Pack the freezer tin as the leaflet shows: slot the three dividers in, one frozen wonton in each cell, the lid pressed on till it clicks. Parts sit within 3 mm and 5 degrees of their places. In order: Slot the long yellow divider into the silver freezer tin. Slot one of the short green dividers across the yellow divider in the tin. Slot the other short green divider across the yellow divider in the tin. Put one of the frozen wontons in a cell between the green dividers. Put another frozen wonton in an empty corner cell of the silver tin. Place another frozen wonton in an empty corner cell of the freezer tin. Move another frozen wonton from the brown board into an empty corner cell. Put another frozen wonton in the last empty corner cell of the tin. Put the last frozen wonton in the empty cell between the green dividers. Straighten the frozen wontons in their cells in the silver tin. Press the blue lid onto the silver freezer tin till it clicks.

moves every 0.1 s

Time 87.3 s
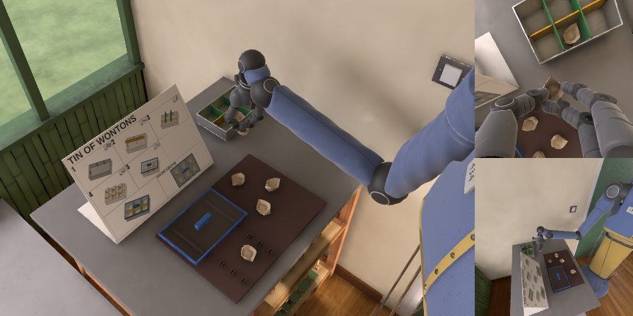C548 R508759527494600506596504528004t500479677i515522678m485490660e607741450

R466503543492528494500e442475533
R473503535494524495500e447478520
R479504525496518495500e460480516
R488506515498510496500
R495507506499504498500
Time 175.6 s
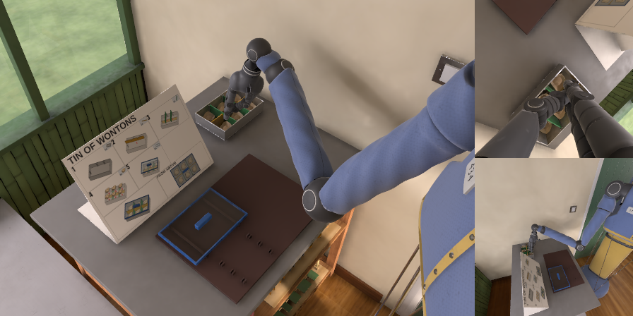C548 R504762545474596505404474501000t500522672i515528692m485527691e562734427

hold
Rt500519484
hold
Rt500518485
Rt500518484
Rt500519484
Rt500518484i500489499
hold
R501499498t500519483
R501505498t500519484
R501512498
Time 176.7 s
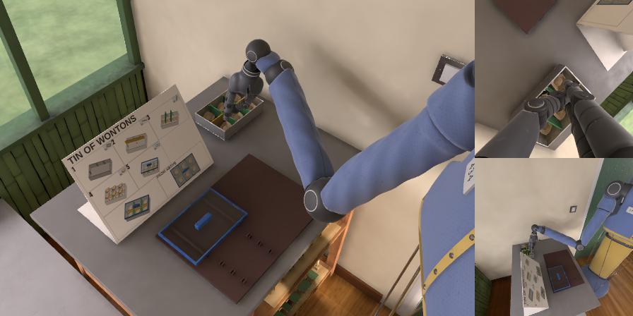C548 R504763545474596505403474501000t500522672i515528692m485527691e563735427

R501518498t500519483
R501521498t500519484
R501519498
R500514498t500519483
R501509498t500519484
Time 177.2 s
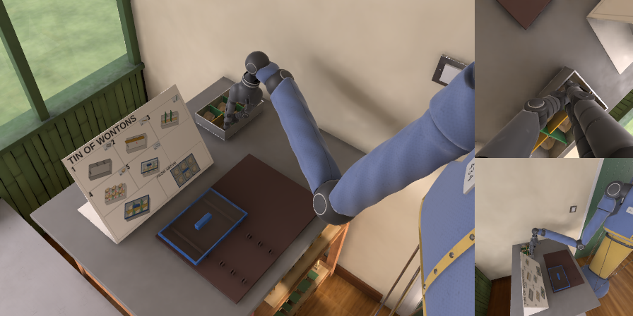C548 R504775545474597505403474501000t500522672i515528692m485527691e569738427

R501505499
Rt500519483
Rt500519484
R499500499501499500500t500519483
R498500500501498500500
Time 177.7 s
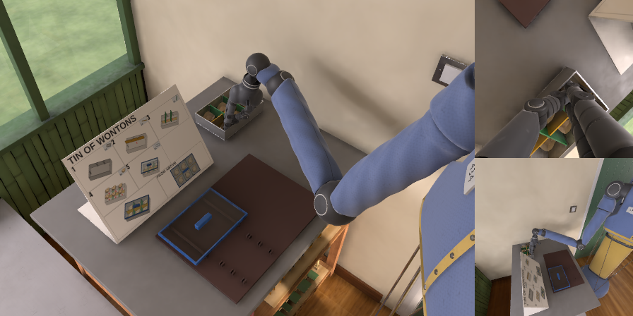C548 R504775545474596505404474500000t500522672i515528692m485527691e570738427

R497500501500496500500
R496500502500494499500
R496500502500495499500
R498500501500497500500t500518484
Rt500518485
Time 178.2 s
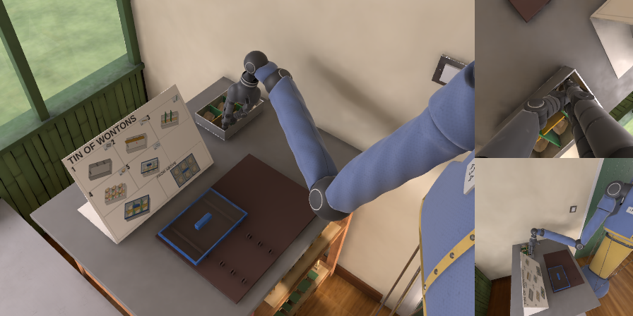C548 R502775546473596502404473492000t500522672i515528692m485527691e567736429

R500499499t500519485
R500495499t500518485
R500489499
R500478499t500519484
R499469501t500518485e483489507
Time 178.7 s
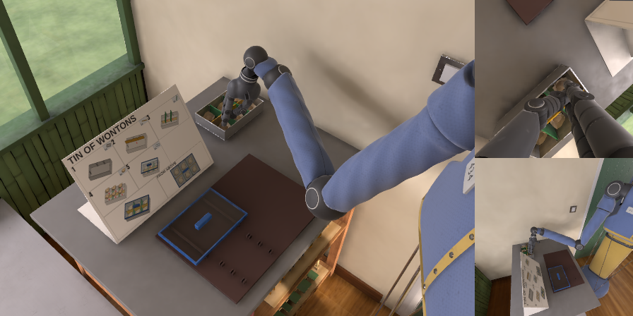C548 R502771546473596503404473492000t500522672i515528692m485527691e564735429

R488472510500498499500t500518484e483486520
R476481520500497499500t500519484e488485535
R474490525500497500500t500518484
R476495523t500519484
R483497515500499501500
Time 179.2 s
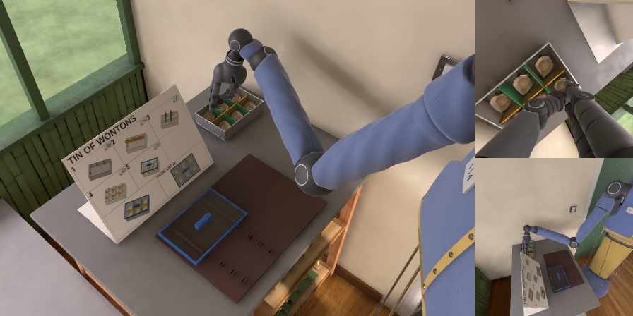C548 R490763558474597501404474489000t500522672i515528692m485528691e558728443

R490497508
R496497502501499500500
Rt500519483
Rt500518484
Rt500519484
Rt500519483
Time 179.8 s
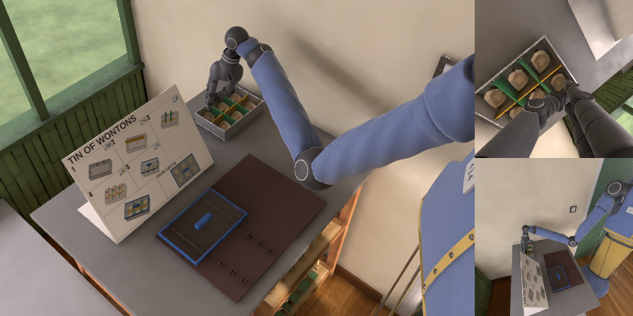C548 R488763559474597502404474487000t500522672i515528692m485528691e558726446

Rt500519484
hold
Rt500519483
Rt500519484
Rt500519483
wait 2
Rt500519484
R500498499
Rt500518485
hold
Rt500519484
Rt500518484
R501502498t500519484
R501508498499499500500
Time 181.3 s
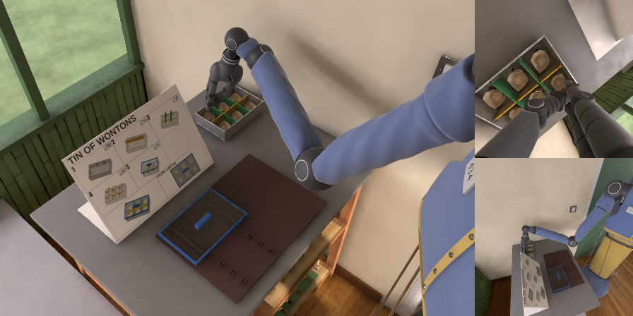C548 R488763559474597502404474487000t500522672i515528692m485528691e559726446

R501514499498499500500
R501519500498499500500
R501520499t500519483
R501516498t500519484
R501510498
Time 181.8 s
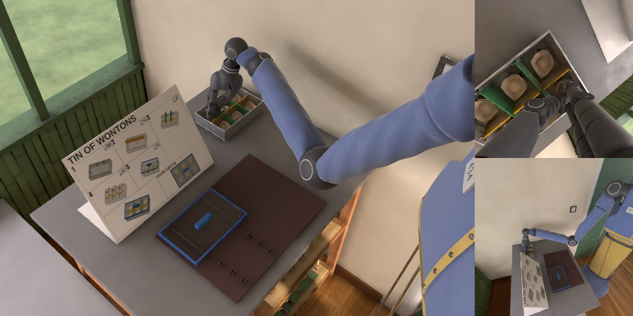C548 R488774559474597498404474487000t500522672i515528692m485528691e562728448

R501506499t500519483
R501502499t500519484
hold
R501501498500501500500
R502500498499503500500t500518485
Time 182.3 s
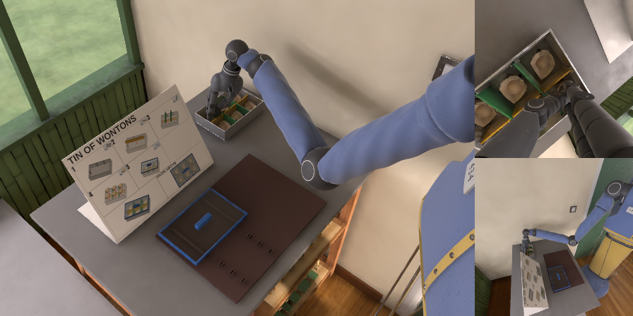C548 R488775559473596499404473488000t500522672i515528692m485528691e563728448

R503500497500504500500i500490499
R503500496500504499500t500519485
R503500496500503499500t500518486
Ri500489498
R501497497
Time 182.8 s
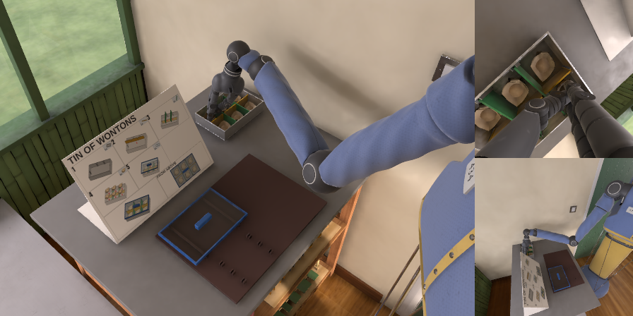C548 R489775559473596500404473493000t500523672i515529692m485528691e564729446

R501493497i500491499
R500484498i500496500
R500472499t500517485i500495500
R499467504502494497500t500517486i500494499
R498468513504485493500i500490499
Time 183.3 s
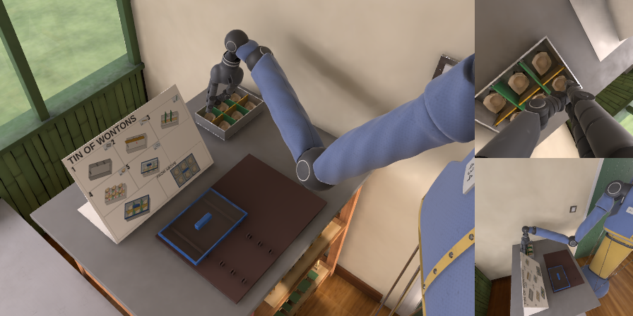C548 R488764560477597500404477486000t500523672i515531692m485529691e560727446

R497473522504478490500t500517487i500489499
R497480525504474488500i500488498
R496484524503475489500t500517487i500488498
R497486519502478491500i500488497
R498488513501483493500t500520485
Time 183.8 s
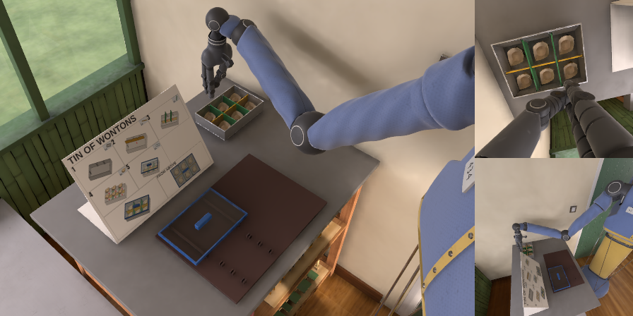C548 R487756572495600500415496447000t500523672i515529692m485528691e557714468

R499492508501490496500t500517487i500490498
R500494504500495498500t500517486i500495500
R501497501500498499500t500520482i500494500m500489499
Rt500517485i500494500
Ri500494500m500489499
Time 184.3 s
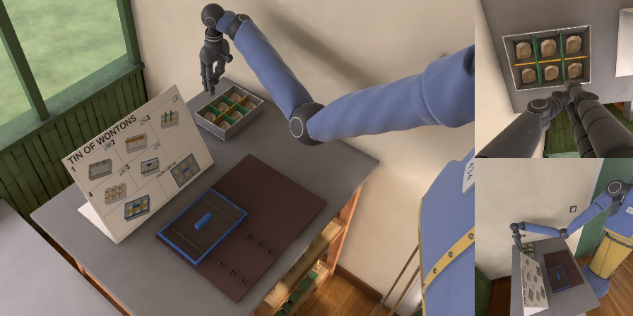C548 R487754575500600500421500439000t500526671i515531692m485531692e556711473

Rt500514487m500490499
Rt500516486i500493499
Ri500490498
Rt500515488i500492498m500490499
Rt500519484i500494499
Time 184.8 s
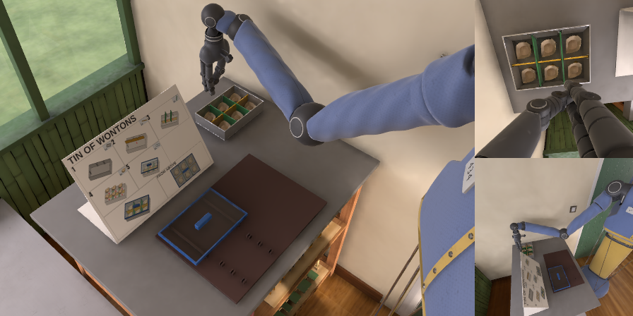C548 R487754575500600500421500439000t500525671i515529691m485531692e556711473

Rt500516487i500494500
Rt500514489i500493500m500490499
R501498496500502501500i500493500
R502500492500506503500t500516487
R504504487500512506500i500494500
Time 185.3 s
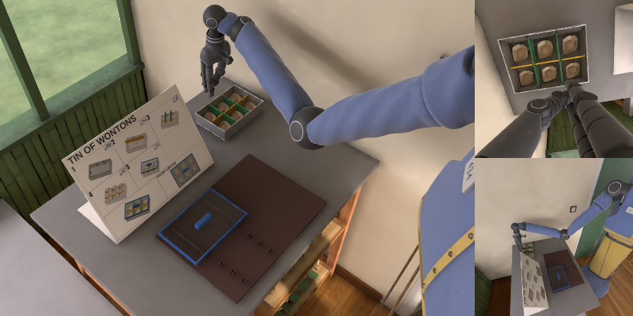C548 R487755573498600500419498442000t500525672i515531692m485531692e556712470

R506507480499519509500t500514490
R506509475498523511500t500515489i500492499
R506510474498525512500t500516488i500487498
R506514477497523511500t500514490i500489498m500490499
R506519481497518508500t500519486i500488497
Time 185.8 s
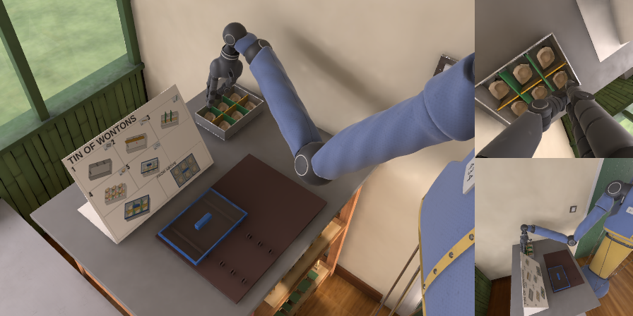C548 R489761561478598501404478480000t500524673i515532692m485530692e558725450

R504522487498512505500t500520485i500488497
R502524494t500513490i500491498
R501522498500501501500t500514489
R501518499t500516487i500491499
R500511498t500513490
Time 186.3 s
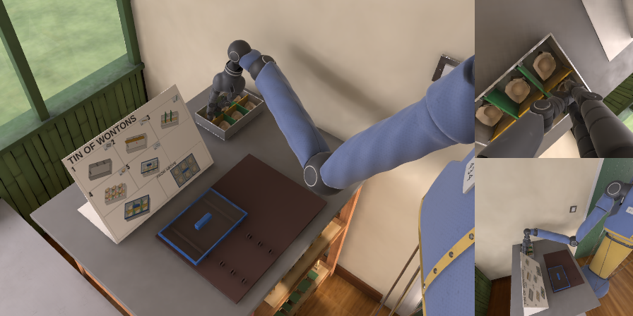C548 R490775559473596502404474491000t500527671i515531691m485533692e565730445

R501505498m500488498
R501502498t500511492i500491500
Rm500487498
Rt500512490i500491500m500486498
R500501498500501500500t500511491i500491500
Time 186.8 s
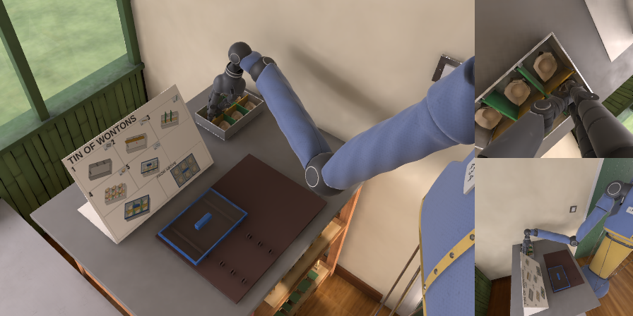C548 R490776558473596502404473491000t500527672i515532692m485531691e566731445

R500500497500503499500i500492499m500487499
R500500496500505499500m500487499
R500500496500506500500i500486498
R500500497500504500500t500514489i500488498
R500500498500502499500t500513490i500488498m500488499
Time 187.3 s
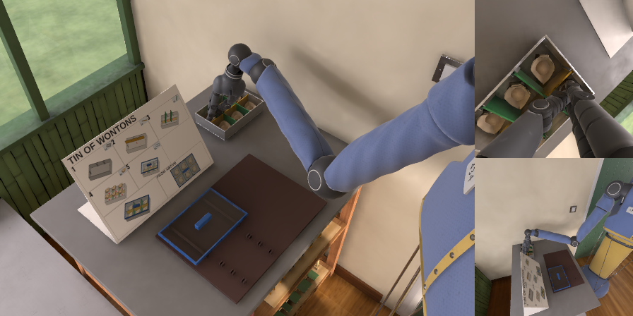C548 R490776558473596504404473499000t500524673i515532692m485530691e567732444

R500500498500501499500t500514490i500488498
R500498498t500515488m500490499
R500495498t500514489m500492499
R500487498t500514488i500488499m500493499
R501477499t500517486m500491499
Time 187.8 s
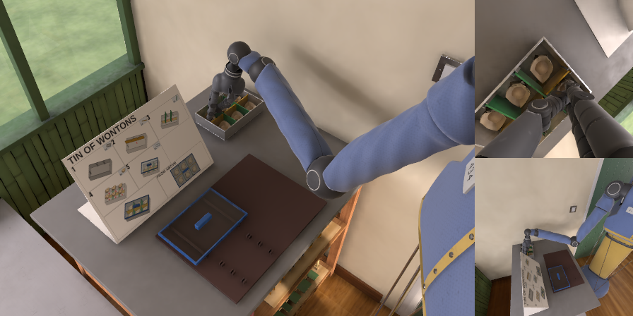C548 R489772557474596504404474500000t500524673i515531692m485529691e567732443

R500470502501496498500t500515488m500490499
R499468508502490495500t500516488i500489498m500489499
R498472515503484493500t500517487i500489498m500490499
R496479519503478491500t500515489i500489498m500491499
R496485521502476490500t500518487i500488497m500492499
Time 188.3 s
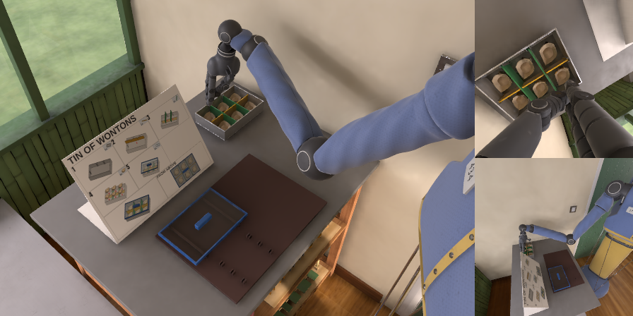C548 R488759565484599502405486471000t500524673i515531692m485529692e560724454

R496486521502476490500m500492499
R497487518501478491500t500514489i500492498m500490499
R498488514500481492500t500514489i500489498m500488499
R499490510500486495500t500517485i500486498
R499493506500491497500i500486499m500489499
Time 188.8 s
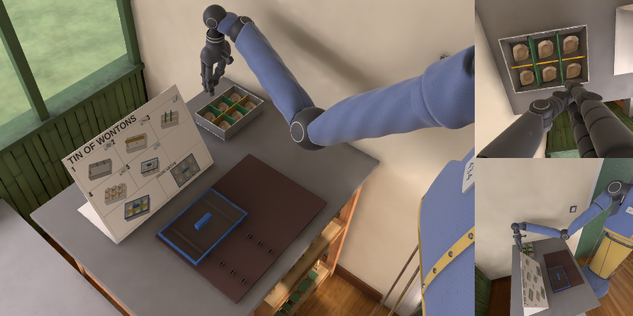C548 R487755573498600500419499441000t500527671i515530691m485533692e557713470

R500496503t500517486m500489499
R501497500500499500500i500488499m500485499
Ri500488499
Rt500517485m500485498
R500498499m500491499
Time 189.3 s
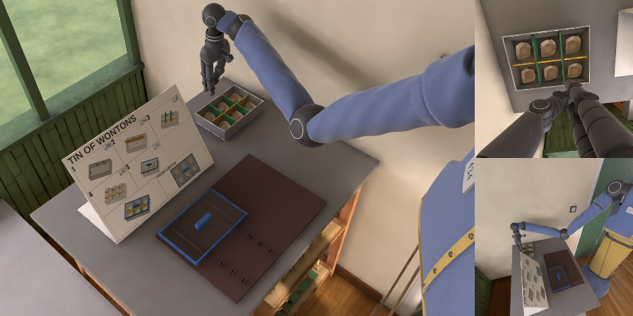C548 R487754574499600500421499438000t500526672i515531692m485532692e556711472

Rt500517486i500489499m500492498
Ri500489499m500494499
Ri500489499m500493499
Ri500489499
hold
Ri500489498m500493500
R501499497500502501500t500517487
R502500494500505502500i500488498
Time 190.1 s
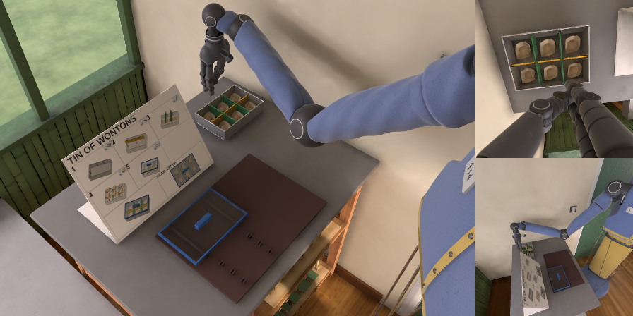C548 R487754574499600500420499439000t500528671i515531691m485533692e556712472

R503502489500511504500t500516487i500487498m500492500
R505504484500518506500t500512490m500492499
R505507479499523508500t500510492
R505508477497526509500t500514489i500487499m500492499
R505508477496526509500t500515487i500487499m500492498
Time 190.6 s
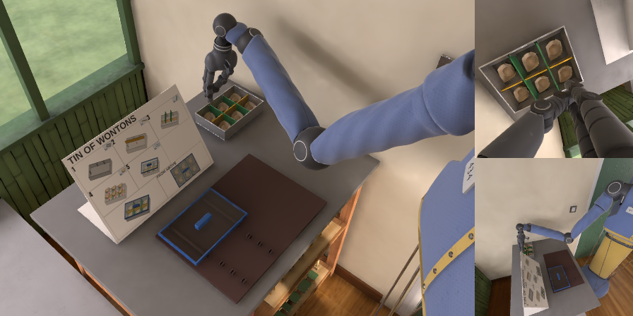C548 R488758565486599500405487471000t500528671i515531691m485533691e558721457

R505509479496524508500t500513489m500492499
R505513482496521507500t500513488i500487499
R504518487497515505500t500515487m500492499
R503522492498509503500t500512490m500491499
R501522496i500488498m500492500
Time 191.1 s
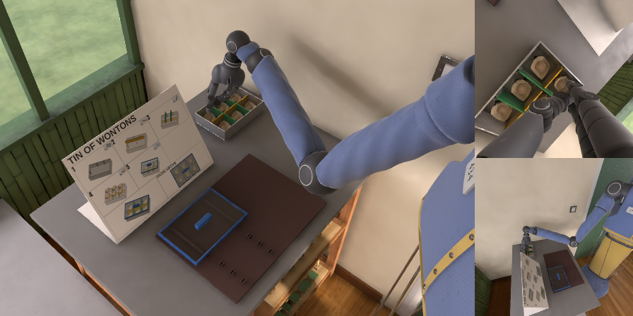C548 R490767557475597500403475505000t500527671i515532692m485532691e562729444

R501520498t500516487m500491500
R501514499i500487498m500492500
R501510499m500492500
R501505499m500493499
R501502498m500492499
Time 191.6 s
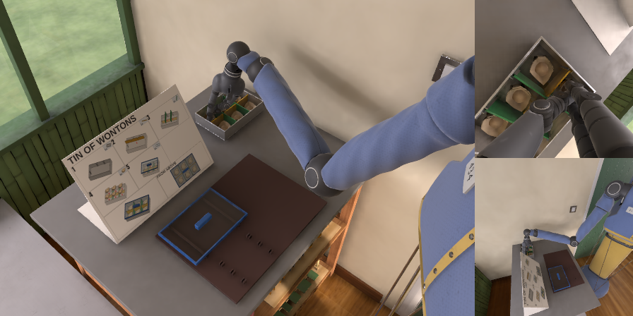C548 R490776558475597500403475506000t500527671i515531691m485536692e566731444

Ri500488499m500489498
Rt500516487m500487498
R500500499500500500500m500487497
Rt500513490i500488499
Rt500514490m500491497
